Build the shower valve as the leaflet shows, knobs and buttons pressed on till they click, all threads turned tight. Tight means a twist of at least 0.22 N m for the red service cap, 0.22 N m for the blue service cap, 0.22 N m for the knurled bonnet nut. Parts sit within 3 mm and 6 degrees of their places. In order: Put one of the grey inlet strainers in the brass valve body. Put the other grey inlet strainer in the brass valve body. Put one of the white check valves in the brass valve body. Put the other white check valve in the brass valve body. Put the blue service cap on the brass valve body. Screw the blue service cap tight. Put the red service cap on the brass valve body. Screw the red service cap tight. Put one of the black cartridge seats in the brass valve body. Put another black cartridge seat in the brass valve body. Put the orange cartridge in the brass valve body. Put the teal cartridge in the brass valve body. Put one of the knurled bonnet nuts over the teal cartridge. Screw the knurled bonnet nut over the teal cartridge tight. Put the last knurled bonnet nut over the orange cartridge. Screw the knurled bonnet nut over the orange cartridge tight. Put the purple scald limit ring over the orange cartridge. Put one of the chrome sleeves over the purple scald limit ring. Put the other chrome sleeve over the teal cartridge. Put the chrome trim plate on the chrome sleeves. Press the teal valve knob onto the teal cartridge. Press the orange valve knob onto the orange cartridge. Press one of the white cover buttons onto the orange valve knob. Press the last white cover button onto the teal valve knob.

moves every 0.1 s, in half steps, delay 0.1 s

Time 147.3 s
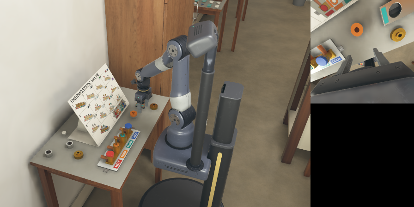C536 R490784625500600498548502588066e532663583

R554532606502508498500
R552532602502510498500
R546532587502508500500
R533532564504506499500
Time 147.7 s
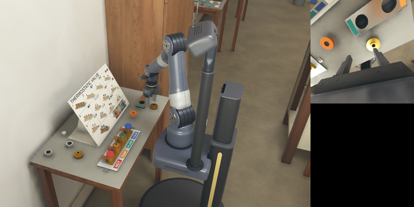C536 R501791647500600498554502584066e528667598

R519522538
R508510515
hold
hold
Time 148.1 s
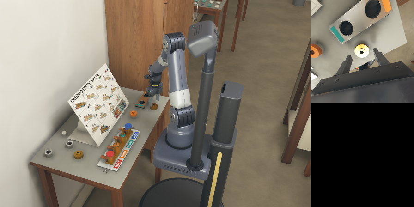C536 R505795654500600499556501583066e527669607

hold
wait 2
R498500498
hold
hold
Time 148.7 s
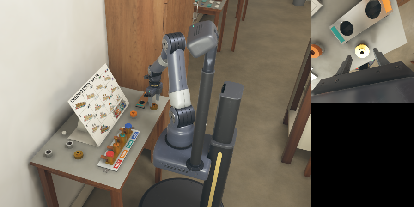C536 R505795654500600500556500583066e527669606

hold
R502520500
R502540500
R500540500
R500528500
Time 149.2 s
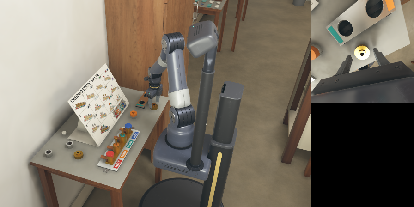C536 R505798654500600500556500583066e525671610

R500514500
hold
hold
R500500500500500500471
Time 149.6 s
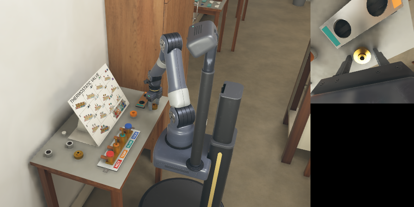C536 R505803654500600499556500583066e524673613

hold
hold
hold
hold
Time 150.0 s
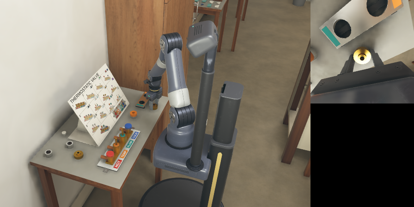C536 R505803654500600499556500583047e524673613

hold
R500494498
R497472492500492500500
R492452483500480500500
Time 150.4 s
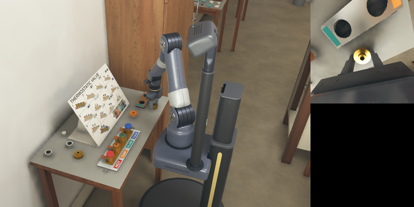C536 R504802653500600499555500583047e524673613

R483450464500458500500
R475460447500436500500
R467468438500422500500
R465474434498416500500
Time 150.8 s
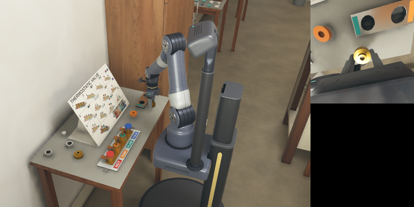C536 R500793645501600500520500598047e526668601

R464476430498414500500
R467478432498416500500
R467478432500414500500
R465478432500414502500
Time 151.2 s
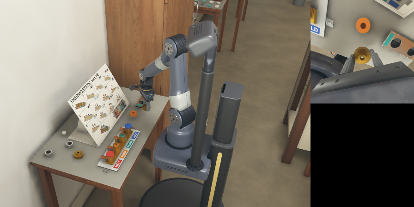C536 R493787629501600499455501589047e528665590

R465476432498416500500
R465478432498416500500
R465478432498414500500
R465478432498416500500
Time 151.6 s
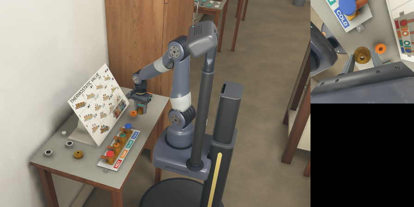C536 R486783616501600500414501551047e532663581

R462476430498414502500
R462476430498412502500
R465478432500414500500
R463478432500414500500
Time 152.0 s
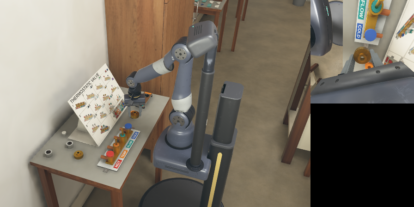C536 R478778600501600500401501488047e536663577

R462478430498414500500
R463478432498416500500
R463480432498414500500
R465484436498418500500
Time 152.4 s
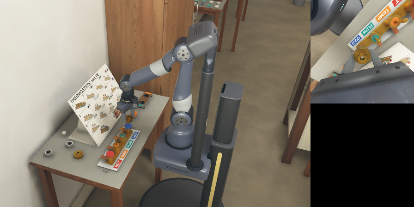C536 R470773583501600501435501424047e536663575

R471494445498432500500
R478506459498450500500
R487526478498470500500
R495540491500486502500
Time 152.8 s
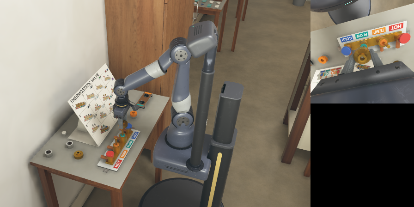C536 R464773572501600500477500403047e532663575

R500528498
R500508500500500500500
hold
hold
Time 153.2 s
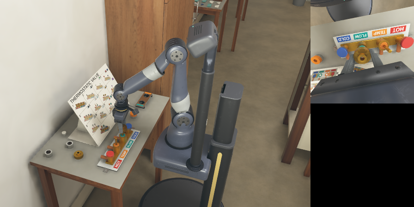C536 R464778571501600500480500402047e527664574

hold
hold
R502498502
R503498504
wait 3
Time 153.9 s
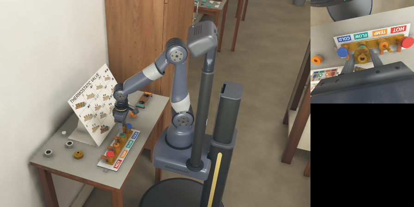C536 R464778572501600500480500402047e527664574

R500504500
R500508500
R500512500
R500512502
hold
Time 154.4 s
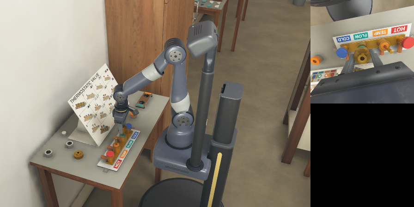C536 R464780572501600500480500402047e525664574

hold
R502498500
hold
hold
hold
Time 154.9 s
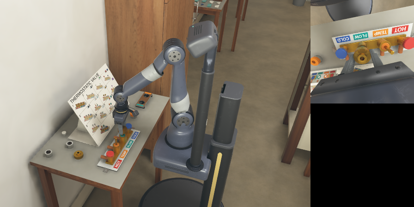C536 R464781572501600500480500402047e525664574

R502522502
R502544502
R500540502
R500520500
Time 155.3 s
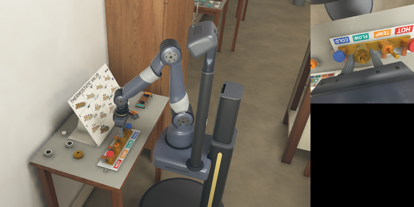C536 R464787572501600500480501402047e521665574

hold
hold
hold
R500498502500550500500
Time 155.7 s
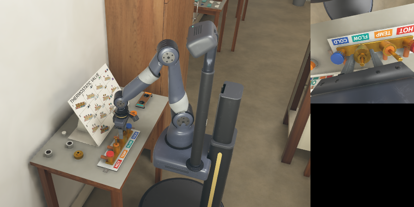C536 R464789572501600500480500402047e518665574

R500500502500598500500
R500500502500616500500
R500500502500618500500
R500500502500620500500
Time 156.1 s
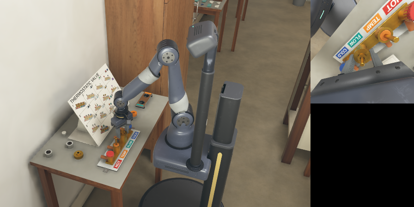C536 R464789572501600500421501438047e518665574

R500500502500616500500
R500500502500616500500
R500500502500616500500
R500500502500618500500
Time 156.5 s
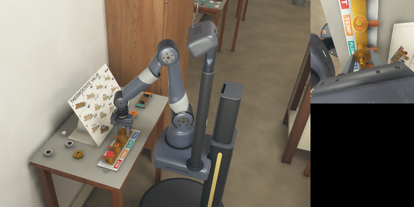C536 R464789572501600500403501523047e518665574

R500500502500618500500
R500500502500618500500
R500500502500616500500
R500500502500618500500
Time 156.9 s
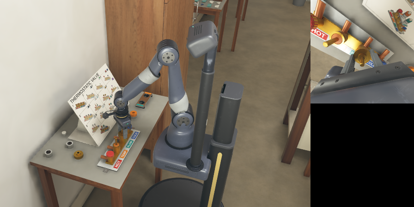C536 R464789572501600500456501590047e518665574

R500500502500618500500
R500500502500620500500
R500500502500616500500
R500500502500616500500
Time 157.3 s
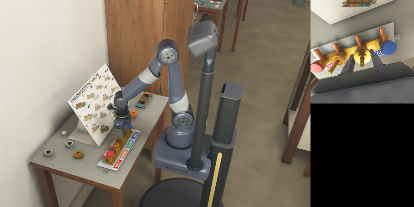C536 R464789572501600500544500590047e518665574

R500500502500616500500
R500500502500618500500
R500500502500620500500
R500500502500618500500
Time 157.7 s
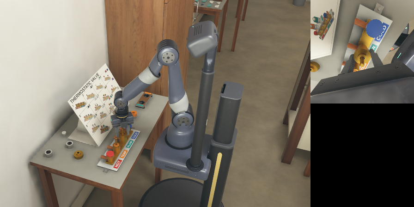C536 R464789572501600500597499522046e518665574

R500500502500616500500
R500500502500616500500
R500500502500618500500
R500500502500616500500
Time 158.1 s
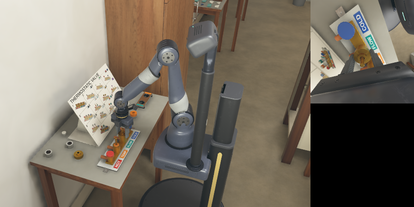C536 R464789572501600500579500438046e518665574

R500500502500610500500
R500500502500568500500
R500500502500522500500
hold
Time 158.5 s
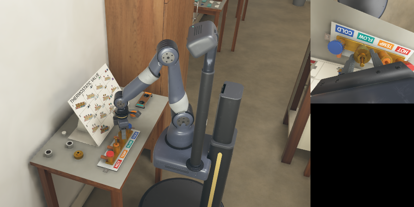C536 R464789572501600500527500404047e518665574

hold
R500500502500450500510
R500500502500400500508
R502500502500380500500
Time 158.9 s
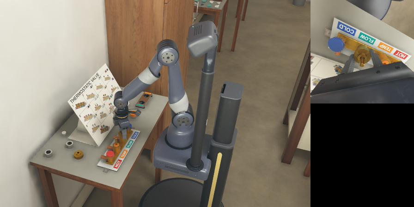C536 R464789572501600500549500413051e518665574

R502500500500380500500
R502500500500380500500
R500500502500382500500
R500500502500382500500
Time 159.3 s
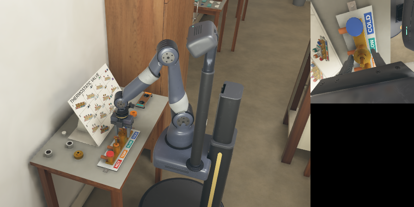C536 R464790572501600500599500485055e518665574

R500498500500380500500
R502498500500382498500
R502500502500382498500
R500500502500382500500
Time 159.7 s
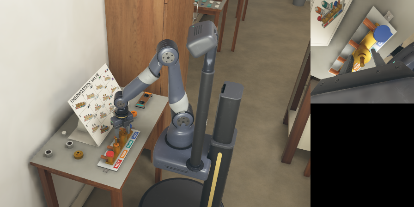C536 R464789572501600500574499567055e518665574

R500500502500380500500
R502498500500382500500
R502498500500380500500
R502500502500384500500
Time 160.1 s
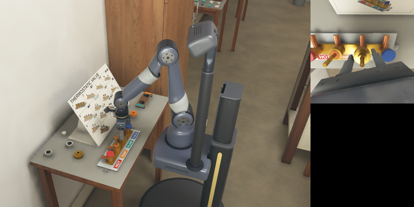C536 R464789572501600500492500600055e518666574

R500500502500382500500
R500500500500382500500
R500500500500382500500
R502500502500382500500
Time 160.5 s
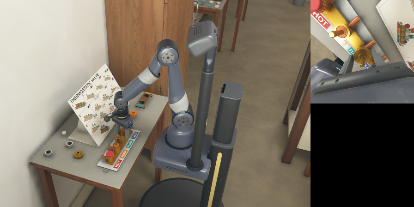C536 R464790572501600500417501556055e518666574

R502498502500382500500
R500498502500384500500
R500500500500380500500
R500500500500382500500
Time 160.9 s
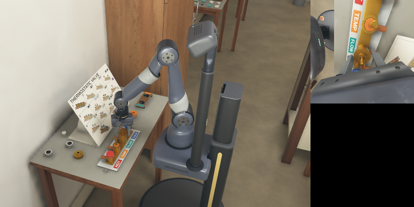C536 R464789572501600500404501471055e518665574

R502498502500380500500
R502498502500384500500
R500500502500392500500
R500500500500432500500
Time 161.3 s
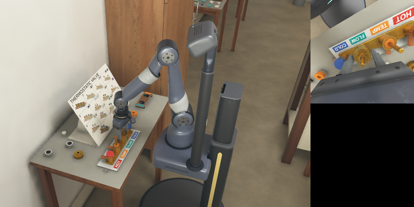C536 R464789572501600500463501407055e518665574

hold
hold
hold
R500500502500550500483
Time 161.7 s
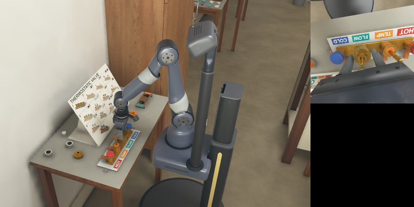C536 R464789572501600500482500402055e518666574

R500500502500600500500
R502500502500618500500
R502500502500618500500
R502500502500620500500
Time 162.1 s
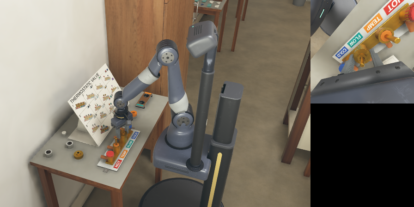C536 R464790572501600500423501436047e517666574

R502500500500620500500
R502500500500618500500
R502500500500620500500
R500500500500616500500
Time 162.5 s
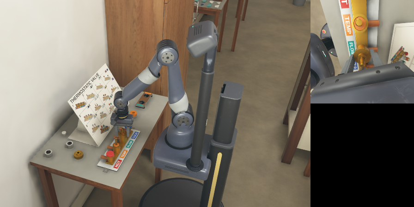C536 R464790572501600500402501521047e517666574

R500500500500618500500
R500500502500620500500
R500500502500620500500
R500500502500618500500
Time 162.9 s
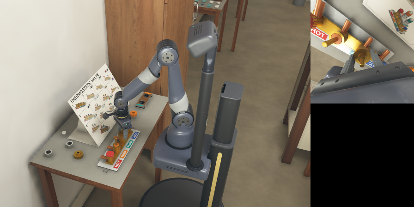C536 R464790572501600500456501590047e517666574

R500500502500618500500
R500500502500620500500
R500500502500618500500
R500500502500618500500
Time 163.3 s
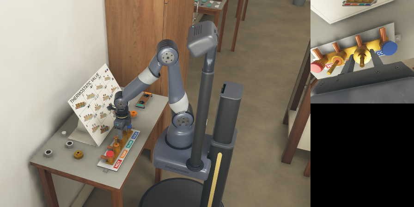C536 R464790572501600500543500590047e517666574

R500500502500616500500
R500500502500616500500
R500500502500618500500
R500500502500620500500
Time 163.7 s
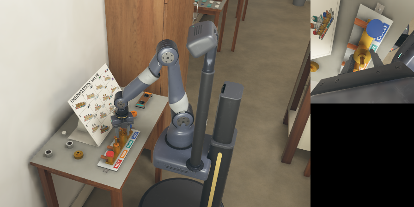C536 R464790572501600500597499524047e517666574

R500500502500620500500
R500500502500620500500
R502500502500620500500
R502500502500618500500
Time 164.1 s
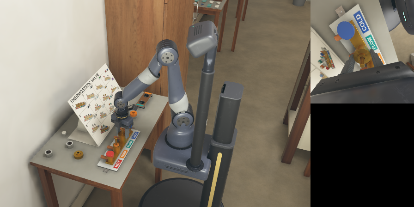C536 R464790572501600500579500438047e517666574

R502500502498610500500
R502500502498568500500
R502500502500524500500
hold
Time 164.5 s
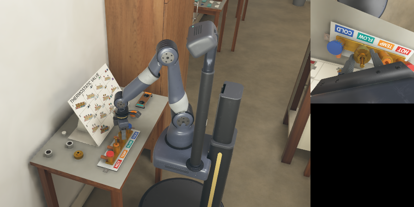C536 R464790572500600500526500404047e517666574

hold
R502500502500450498510
R502500502500400498507
R500498502500382500500
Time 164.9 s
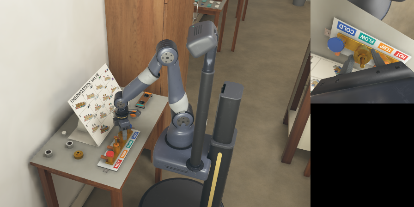C536 R464790572501600500550499413057e517666574

R500498500500382500500
R500500500500384500500
R500500502498382500500
R502500502498380500500
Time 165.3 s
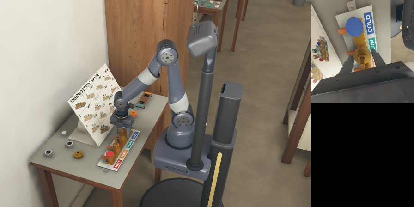C536 R464790572501600500596499473054e517666574

R502498500500380500500
R500498500500384500500
R500500502500382500500
R502500502500380500500
